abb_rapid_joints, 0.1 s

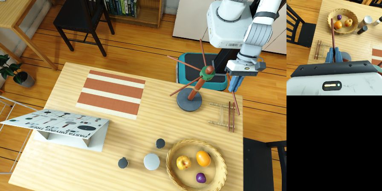R joints -76 23 99 12 25 -30, 197 630 1085, 4 54 -84, 99 8 10, 7. Torso joints 518. Base. Camera 552 942 1719, 4 -38 -93, -100 -6 -2
MoveAbsJ [-75.9,23.4,99.4,12.5,25.2,-30.5], vmax, fine, tool0;
g_MoveTo 6.8;
Set_torso [518.4];
Set_base [0.0,0.0,0.0];

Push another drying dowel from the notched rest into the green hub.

MoveAbsJ [-73.3,20.6,98.5,8.4,29.0,-29.3], vmax, fine, tool0;
g_MoveTo 0.0;
